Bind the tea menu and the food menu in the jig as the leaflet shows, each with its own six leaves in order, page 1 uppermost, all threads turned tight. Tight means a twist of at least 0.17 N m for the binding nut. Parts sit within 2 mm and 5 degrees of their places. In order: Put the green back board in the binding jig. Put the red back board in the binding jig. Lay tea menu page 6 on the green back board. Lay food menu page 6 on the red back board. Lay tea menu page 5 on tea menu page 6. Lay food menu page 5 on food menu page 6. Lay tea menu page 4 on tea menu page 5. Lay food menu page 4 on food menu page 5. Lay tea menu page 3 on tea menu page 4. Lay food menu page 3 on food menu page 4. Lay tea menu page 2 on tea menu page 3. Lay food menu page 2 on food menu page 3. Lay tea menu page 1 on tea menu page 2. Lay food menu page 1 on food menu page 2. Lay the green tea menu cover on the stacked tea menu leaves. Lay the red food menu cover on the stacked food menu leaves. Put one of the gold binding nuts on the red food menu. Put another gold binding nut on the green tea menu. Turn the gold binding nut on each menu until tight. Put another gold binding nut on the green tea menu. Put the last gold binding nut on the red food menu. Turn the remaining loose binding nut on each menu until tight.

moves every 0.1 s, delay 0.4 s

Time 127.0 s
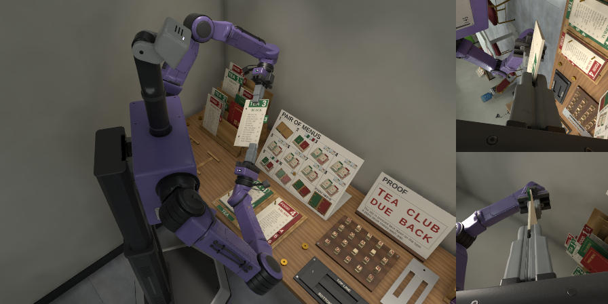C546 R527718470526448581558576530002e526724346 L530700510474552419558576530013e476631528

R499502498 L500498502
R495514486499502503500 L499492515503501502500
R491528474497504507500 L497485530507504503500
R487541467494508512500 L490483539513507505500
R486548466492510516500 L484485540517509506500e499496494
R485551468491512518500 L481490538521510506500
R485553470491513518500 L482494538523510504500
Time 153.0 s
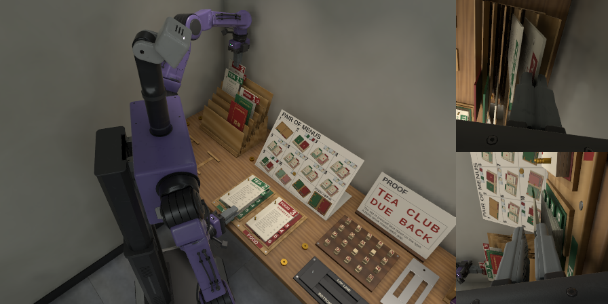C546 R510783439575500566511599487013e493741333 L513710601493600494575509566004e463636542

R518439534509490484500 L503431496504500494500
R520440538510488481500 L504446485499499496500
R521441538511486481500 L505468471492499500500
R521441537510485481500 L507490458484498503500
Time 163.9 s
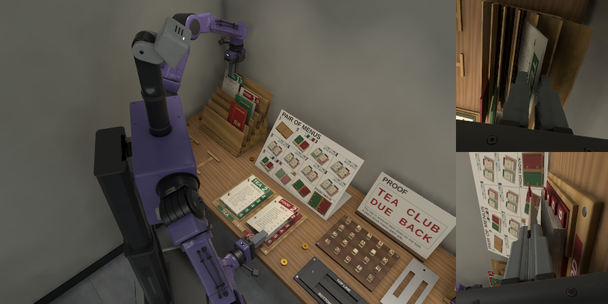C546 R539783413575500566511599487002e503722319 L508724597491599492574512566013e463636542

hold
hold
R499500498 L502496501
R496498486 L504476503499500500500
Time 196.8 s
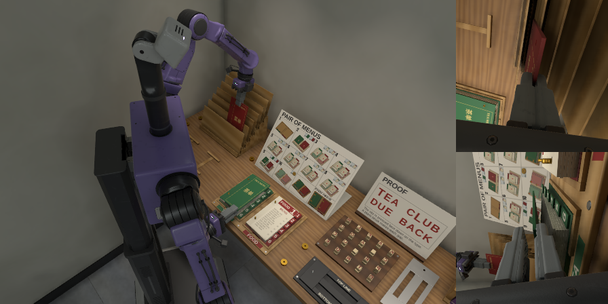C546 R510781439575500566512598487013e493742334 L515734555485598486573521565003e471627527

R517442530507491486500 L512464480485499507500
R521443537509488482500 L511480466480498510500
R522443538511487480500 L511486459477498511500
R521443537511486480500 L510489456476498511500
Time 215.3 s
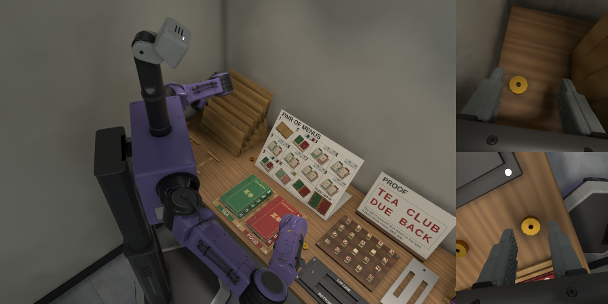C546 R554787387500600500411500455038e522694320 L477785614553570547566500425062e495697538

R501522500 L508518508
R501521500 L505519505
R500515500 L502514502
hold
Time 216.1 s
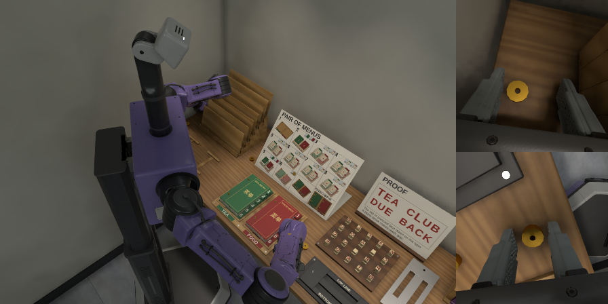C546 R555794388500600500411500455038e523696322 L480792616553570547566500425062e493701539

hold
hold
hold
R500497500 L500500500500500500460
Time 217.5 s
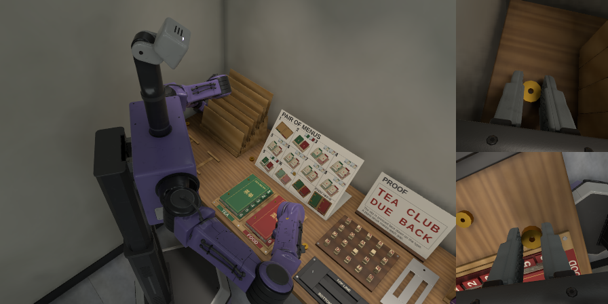C546 R553779397501600498415500447024e527691325 L479791615553570547567500425023e493700539

R460496548502479502500 L470470472497491497500e504482499
R464513548503480503500 L483475483495484496500
R472528540503484503500 L494479490493479494500
R481533530503488502500 L497480493493477494500
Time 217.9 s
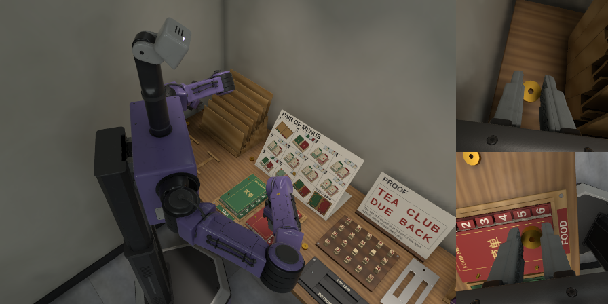C546 R544767412503600496427499431024e534687335 L467778605552571548567501426023e497695537

R489527517 L498480494493476494500
L498481495493475494500
R498506502 L498481495493475494500
R499501500501500500500 L499481494493475494500
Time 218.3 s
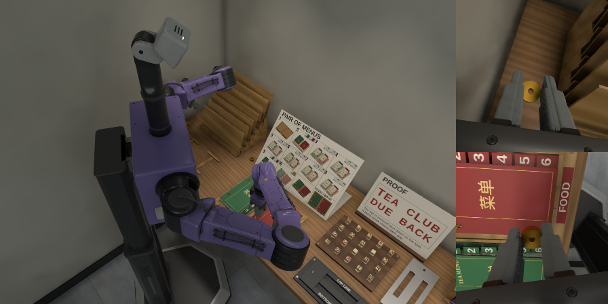C546 R532768427501600498444499417024e540689348 L460769598548571551576495435023e498688536

L502482492493476495500
L507483489492476496500
L512485486491476497500
L515486484491477497500
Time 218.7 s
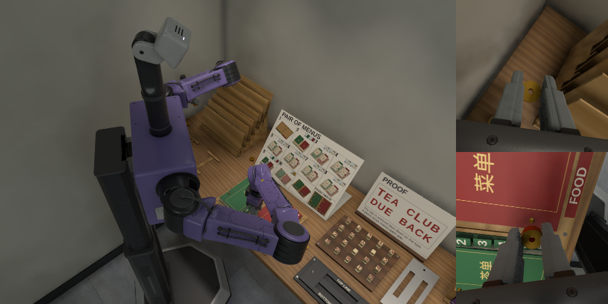C546 R530775432500600500449500414024e541693353 L459763596538573557590485459023e502679531

L512490488494483498500
hold
R500500500
hold
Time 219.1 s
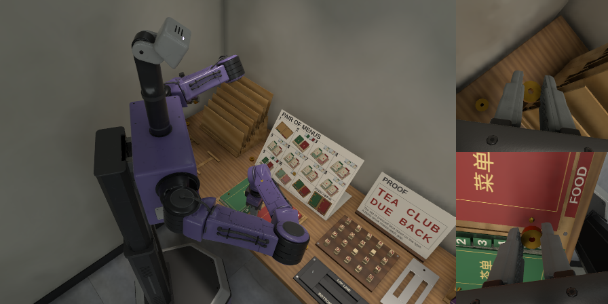C546 R529775432500600500449500414024e541693353 L461757593526576560596478486023e505668523

hold
hold
L506495493497492499500
L512491487494485498500e496470477
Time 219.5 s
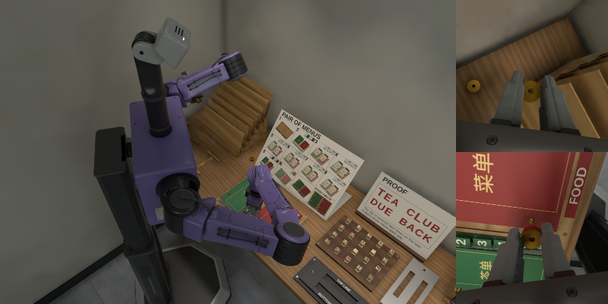C546 R530775431500600500449500414024e541693353 L464755590519579559597476502023e506662515

L517488482491479498500e491457469
L519487480490476498500e485451470
L523488476490476499500e477447472
L528489473490475500500e463439482
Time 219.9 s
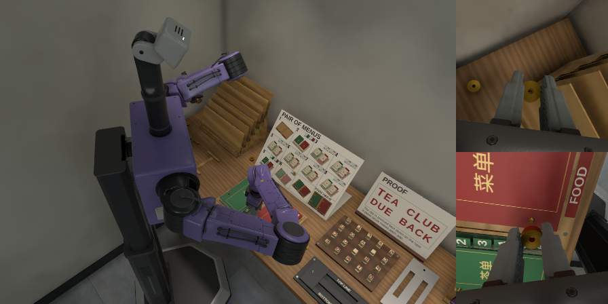C546 R529775432500600500449500414024e541693353 L464755590518579559597475504023e506661515

L533491470490476501500e438428504
L537491470490476501500e410427535
L540490469490477501500e403442552
L542489469490477500500e419466550
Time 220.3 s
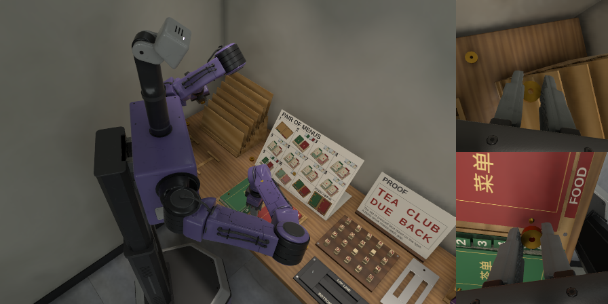C546 R530775431500600500449500414024e541693353 L470751583506585553592475530023e503647505

L545490464490477501500e451488537
L547493459489477502500e482501524
L551496454488477504500e504509515
L553497451488477505500e517513510
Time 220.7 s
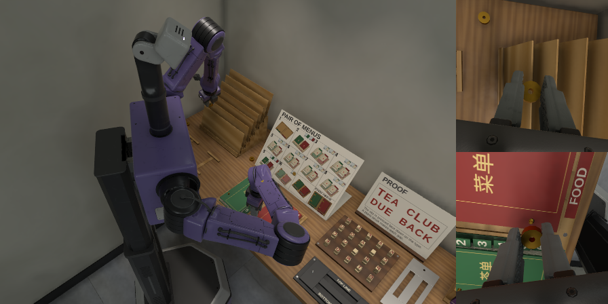C546 R530775431500600500449500414024e541693353 L480749573491590543580481556023e481625510

L554499449488476505500
L553500449489476505500
L552503446490477506500
L552506443491478507500
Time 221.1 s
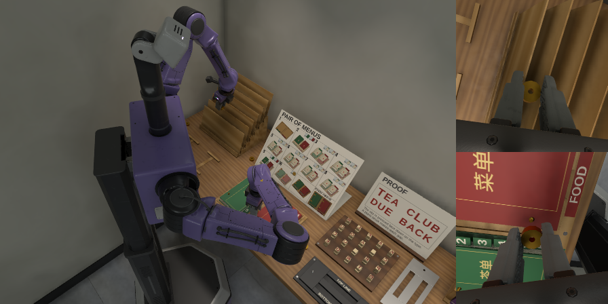C546 R529775432500600500449500414024e541693353 L494746562480593530563489576023e470623519

L551508440491478509500
L550510439492478510500
L545513438493478511500
L539517436495479512500
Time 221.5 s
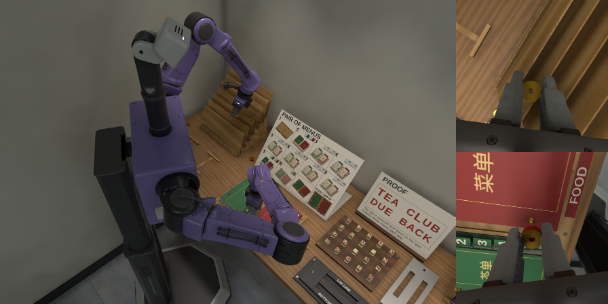C546 R529775432500600500449500414024e541693353 L511745546468594513541501591023e479628520

L533521433497479513500
L527524432499480515500
L514529432502481516500
L499533434504482516500
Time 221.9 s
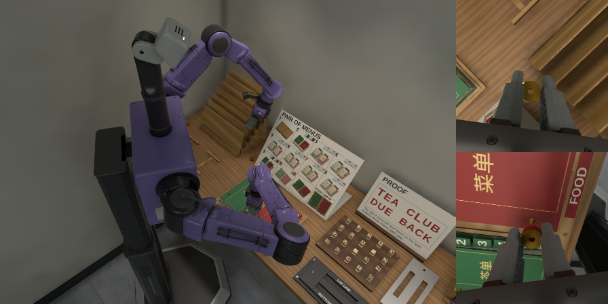C546 R530775432500600500449500414024e541693353 L527748527457590497518512598023e493638515

L486537436507484517500
L479538441508486516500
L482540455506489513500
L487539471504493508500
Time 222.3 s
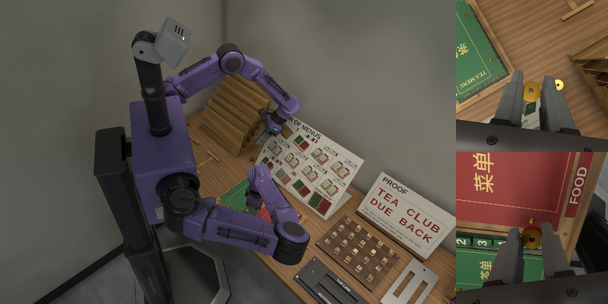C546 R530775432500600500449500414024e541693353 L536755506445582485493513599023e505652507

L494529486
hold
hold
L499501500
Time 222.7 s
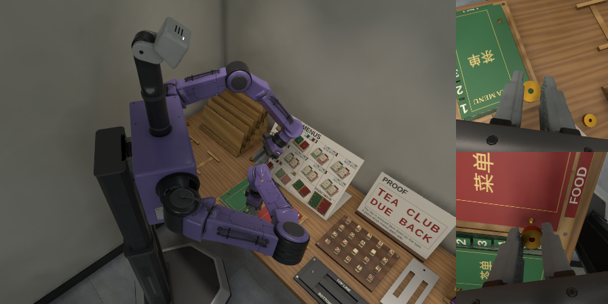C546 R529775432500600500449500414024e541693353 L531766487434573482476502597023e511664498

hold
hold
hold
hold
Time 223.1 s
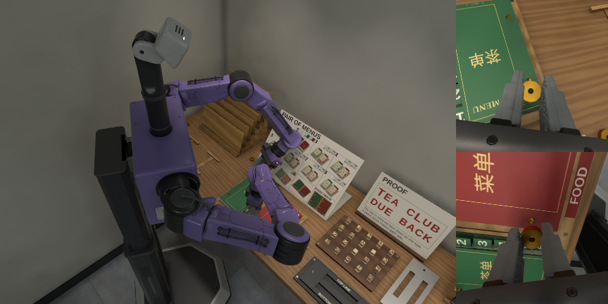C546 R530775432500600500449500414024e541693353 L529774483432571481473500596023e513671497

L500500501
hold
hold
R501510500 L494503499
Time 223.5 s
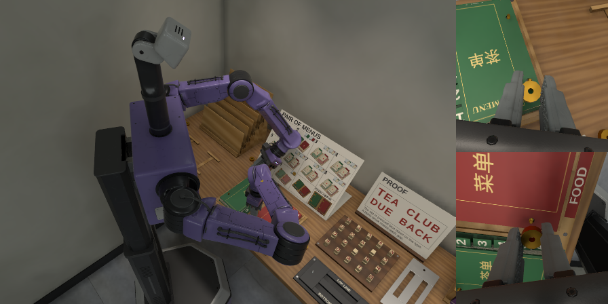C546 R530775432500600500449500414024e541693353 L529774483432571481473500596023e513671497

R501519501 L488507497
R501523501 L483510495
R500520501 L483511495
R500514500 L487513496
R500511499 L493514498
R500508500 L497513499
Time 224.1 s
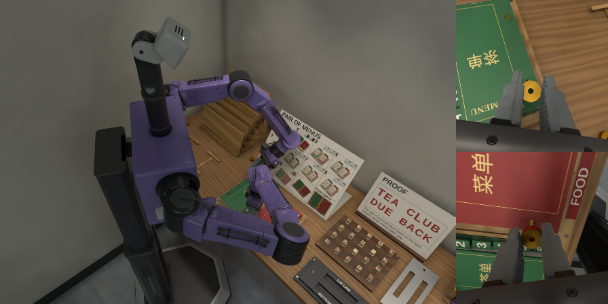C546 R530778432500600500449500414024e541694353 L528775483432571481473500596023e513670497

R500507500 L499510500
R500505500 L500508500
L500507500
hold
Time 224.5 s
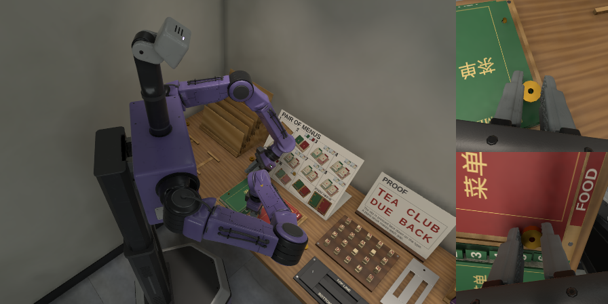C546 R530783432500600500449500414024e540697354 L523779482432571481473500596023e513671496

hold
hold
L500502500500500500516
hold
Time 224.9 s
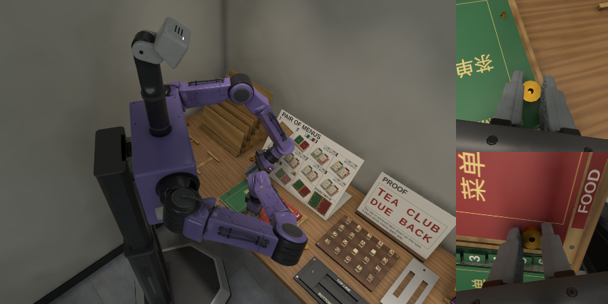C546 R530785432500600500449500414024e540698355 L523782482432571481473500596023e513674496

hold
hold
hold
hold
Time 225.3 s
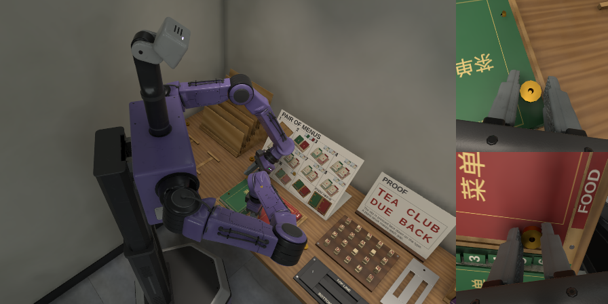C546 R530785432500600500449500414024e540698355 L523782482432571481473500596039e513674496

L501496500500501500500
L502476501499503501500
L504453501498507503500
L507434502496513505500
L510426503494518507500
L512423504493521508500
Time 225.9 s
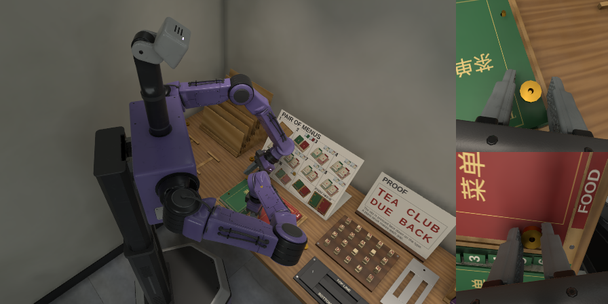C546 R530785432500600500449500414024e540698355 L523782482432571481473500596039e513674496

L513423505492522509500
L512427506491523508500
L512431507489523508500
L512435508488523507500
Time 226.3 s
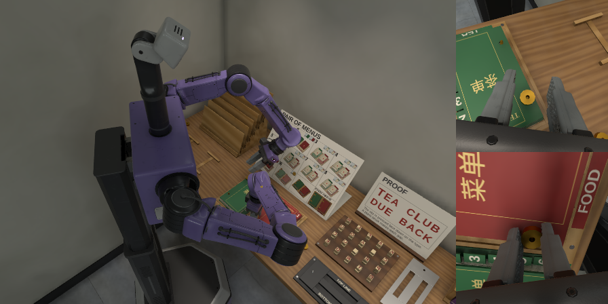C546 R530785432500600500449500414024e540698355 L525762482426567488487504599039e511664496

L511438508487523506500
L510445509487523505500
L509451509486522503500
L508458509485521502500
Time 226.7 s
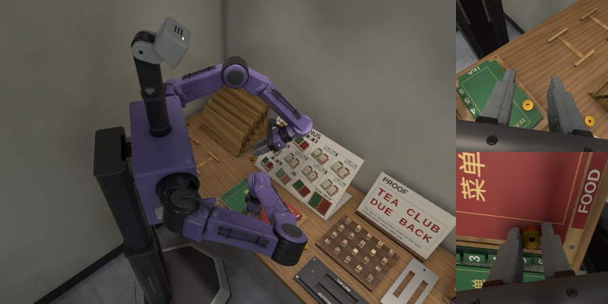C546 R530785432500600500449500414024e540698355 L529739484420560501511514598039e508655494

L507464509484521501500
L505472508483520500500
L504480508483520498500
L502489507483519496500
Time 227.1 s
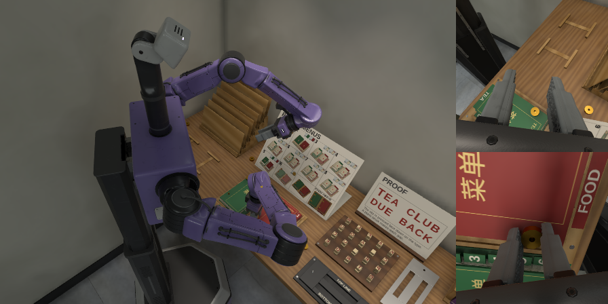C546 R530785432500600500449500414024e540698355 L532721487419557512534529590039e506649494

L501496506482519495500
L499504505482518493500e491499538
L498512503483517492500e490503543
L497520502483517490500
